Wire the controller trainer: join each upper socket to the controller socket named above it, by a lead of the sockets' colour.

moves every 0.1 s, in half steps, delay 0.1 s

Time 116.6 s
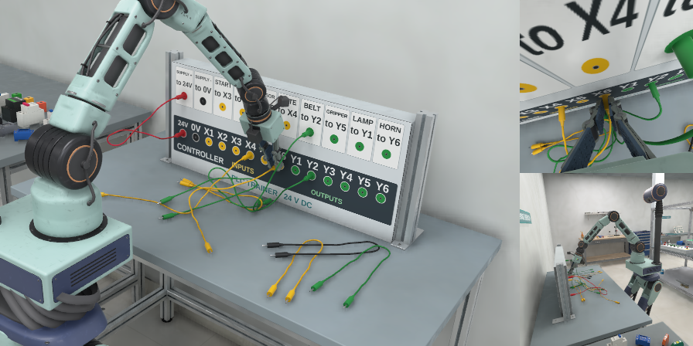C524 R521665641528587541582500443011e449548569

hold
hold
hold
R500500500500500500516
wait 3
R498492498
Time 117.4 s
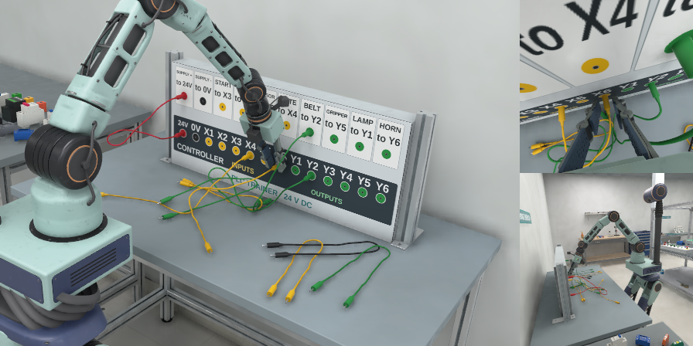C524 R521665641528587541582500443027e449548569

R491472489
R484454480502506498500
R474450467502520498500
R466460460500532500500
R466480462498536502500
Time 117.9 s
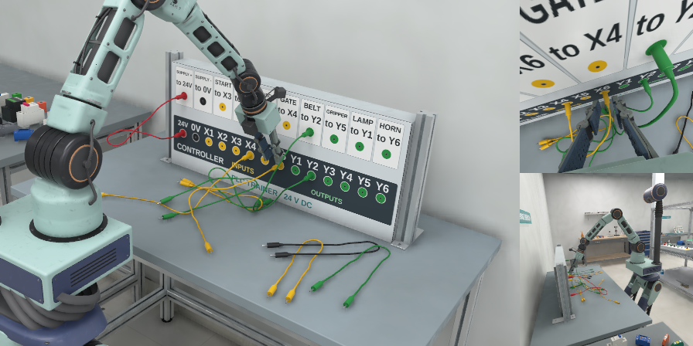C524 R518657637532586540578500438027e442542565

R472496467498540502500
R474508467498542500500
R472510467498540500500
R474512467498540500500
R476514467498542500500
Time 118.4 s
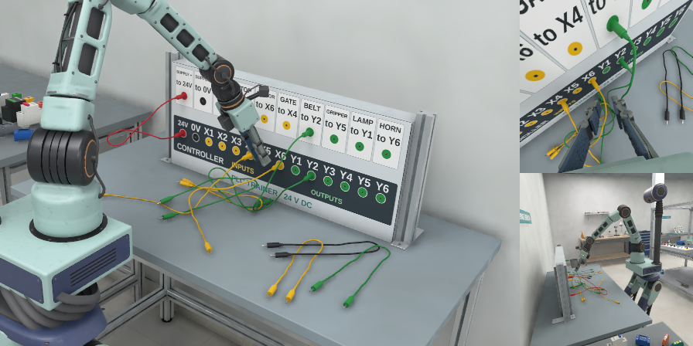C524 R510655627543586526552501414027e422541569

R475516469498540500500
R475514469498540500500
R476514467498540500500
R477514469500540500500e431546540
R477514469500540500500e437550539
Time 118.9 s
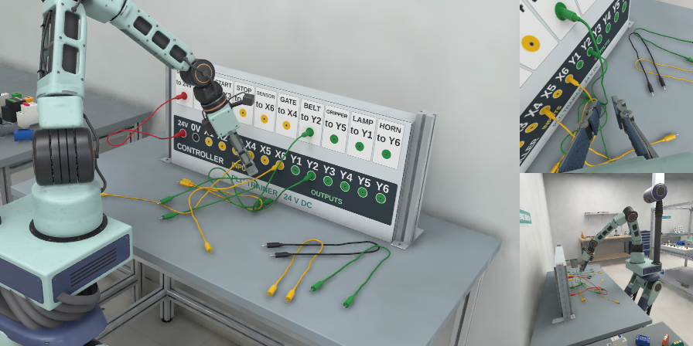C524 R503658619549586509517500401027e403548580

R477514469498540500500e448548534
R480514467498540500500e454548533
R482514468498540500500e462548530
R480516467500540500500e467546526
R480516467500540500500e473544525
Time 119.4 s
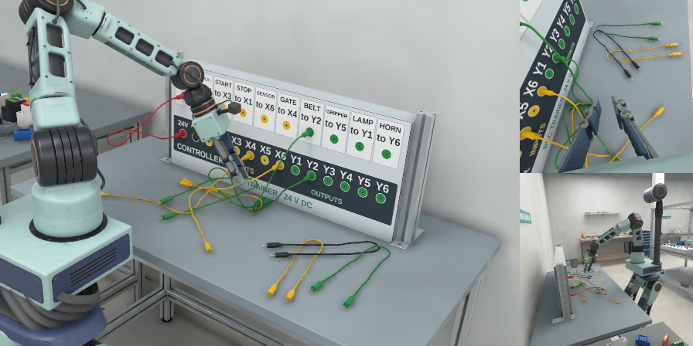C524 R497662610549586490480500402027e390561588

R480514467498540500500
R480514467498540500500
R480516467500540500500
R480516467500540500500
R482514468498540500500
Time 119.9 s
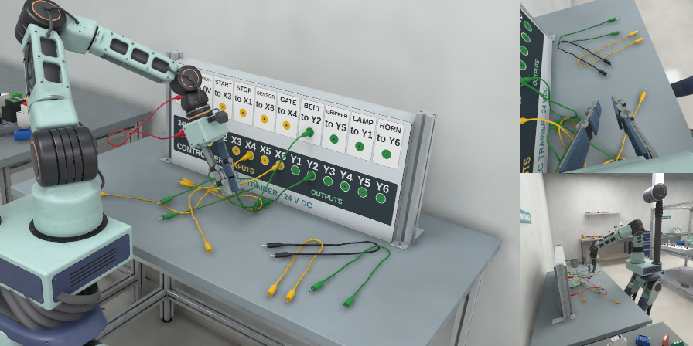C524 R491666602543586473446501416027e384572595

R482514466498540502500
R484516466500538502500
R484516468500538500500
R482516468500540500500
R482518468500540500500
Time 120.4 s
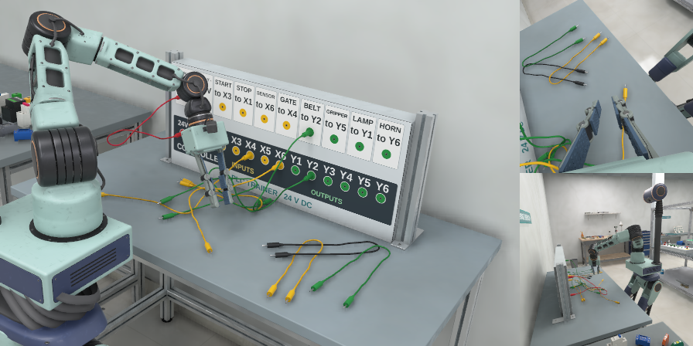C524 R487670592530586459419500442027e386580599

R482520464500538500500
R484530462500536502500
R486546462500526502500e518532518
R490556465500516500500
R493548477
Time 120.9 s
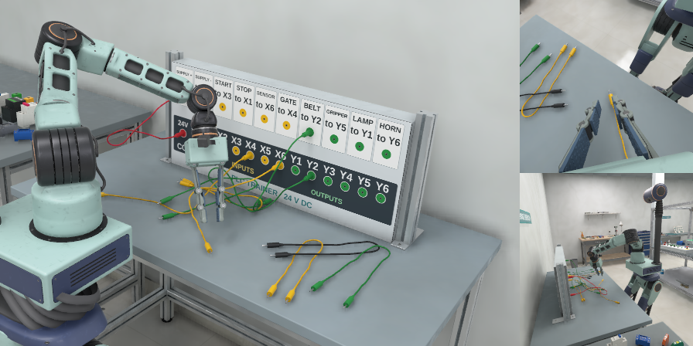C524 R482678583515586452404500471027e391587604

R499532488500502500500
R500516496
hold
R500500500
hold
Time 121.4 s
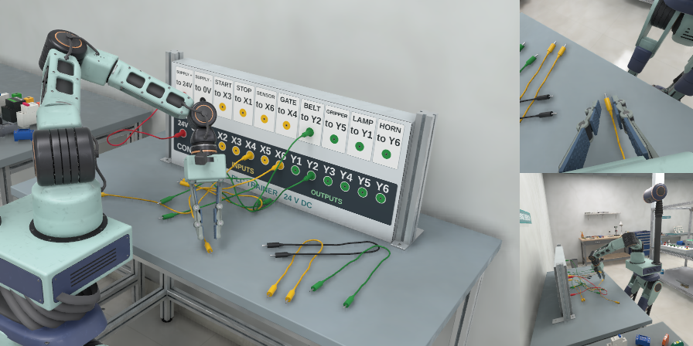C524 R482686579513586451403500474027e392590606

hold
R498514500500492500500
R496526498502486500500
R496528498
R500522500
R502516500
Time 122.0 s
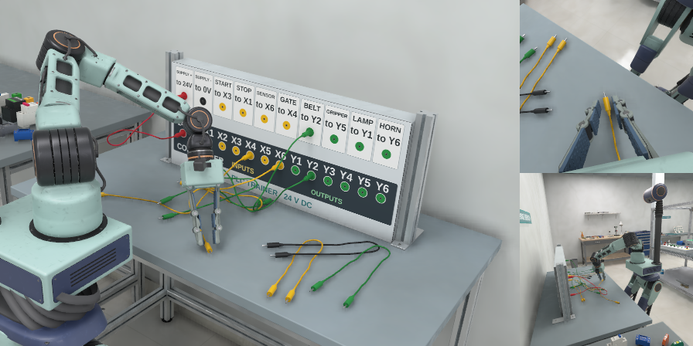C524 R481690579516587453405500468027e391591606

R500508500
R500504500
hold
hold
R500504500500500500490
R500504500500500500490
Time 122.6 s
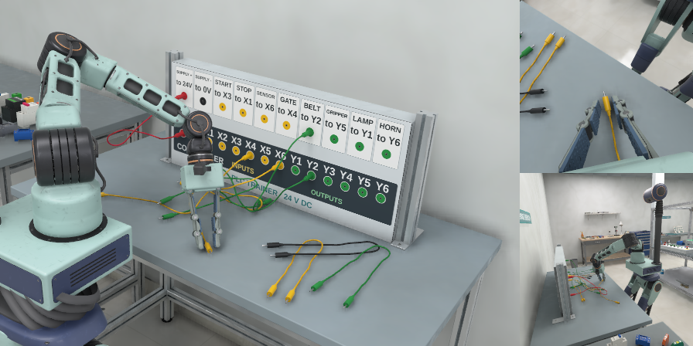C524 R481692579516587453405500468027e391592606

R500504500500500502490
R500504500500500502480
hold
hold
hold
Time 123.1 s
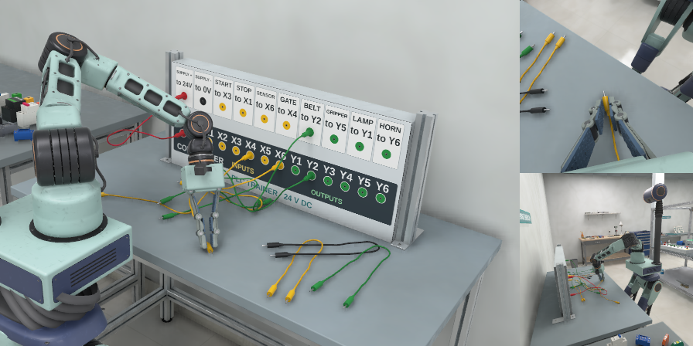C524 R482692579516587453405500468012e392592606

hold
hold
hold
R498490500
R498468502
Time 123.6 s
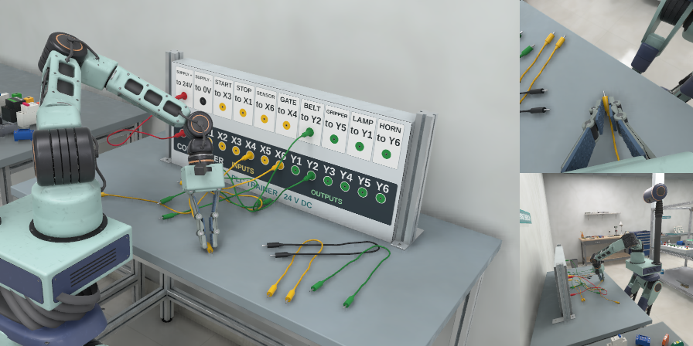C524 R482692579516587453405500468011e392592606

R501446510500492500500
R505436525500478500500
R506442533500468500500
R506456533498464500500e466472476
R507466531498462500500e468478478
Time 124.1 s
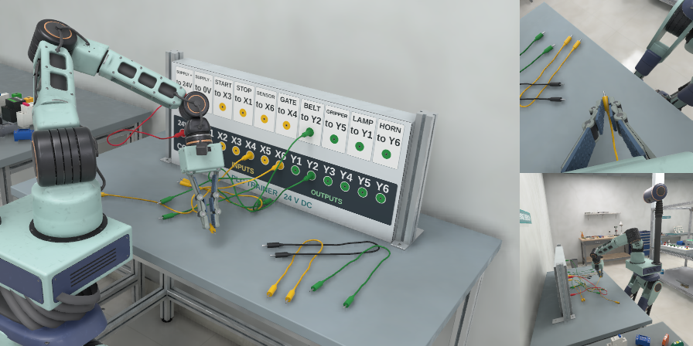C524 R482679584522587456411500455011e387583601

R508468533500462500500
R506472533500462500500
R509474531500462498500
R508472533500460498500
R508470533500460500500
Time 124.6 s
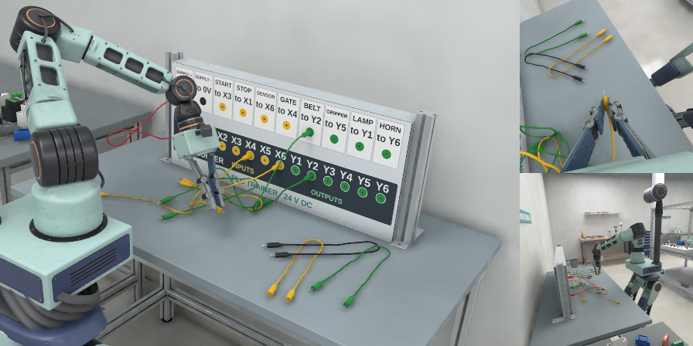C524 R484671592537586466432500427011e380575595

R506472533500462500500
R508472533500462500500
R508472533500462500500
R508472533500462500500
R509472531500462500500
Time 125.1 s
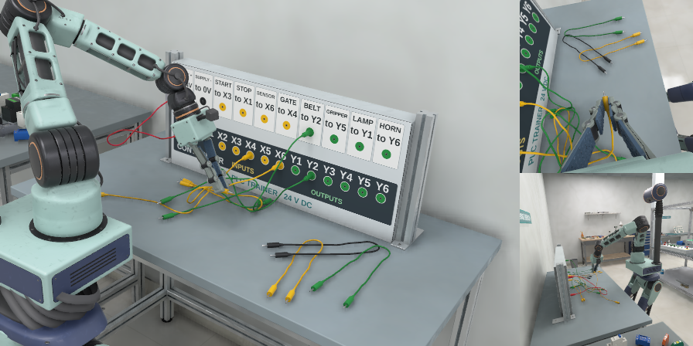C524 R486663601547586481463500407011e379564586

R509472531500462500500
R509474531500462500500
R510474533502462500500
R510472533502462500500
R511472531500462500500
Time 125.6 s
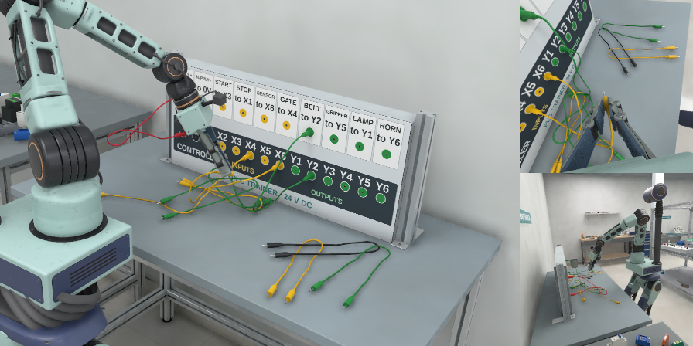C524 R488655610550586499498500400011e385552577

R511472531500460498500
R512472534502460498500
R510472533502462500500
R513472532500462500500
R512474534500462500500
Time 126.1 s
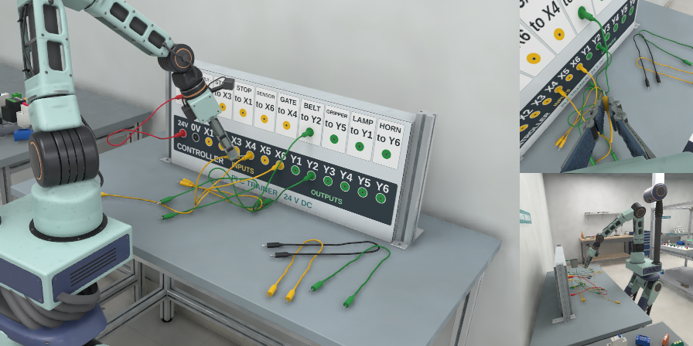C524 R491647619548586517534500406011e397540565

R512474534500462502500
R514474534502462500500
R514474534502462500500
R516474536502462500500
R519472542502460500500
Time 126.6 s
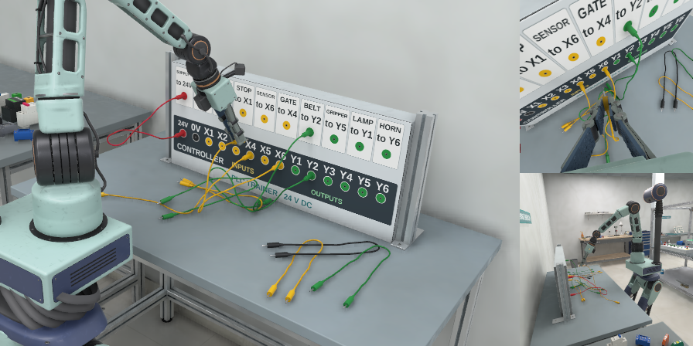C524 R495641628539586533565500424011e412533555

R525476549500466500500
R534482558500476500500
R534490558500488500500e521524547
R527496541502496498500e512520540
R515498524
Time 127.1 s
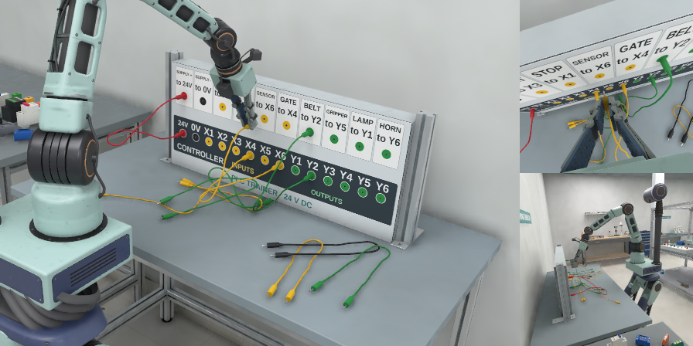C524 R502635642529587541582500443011e423536560

R509498509
hold
hold
hold
hold
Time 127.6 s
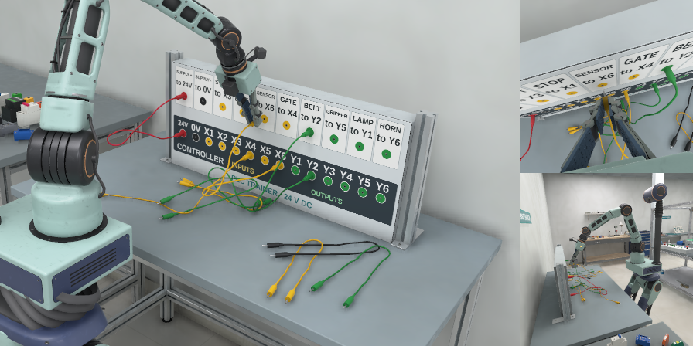C524 R505635645530586542582500443011e424537563

hold
hold
hold
R502500502
R503498506
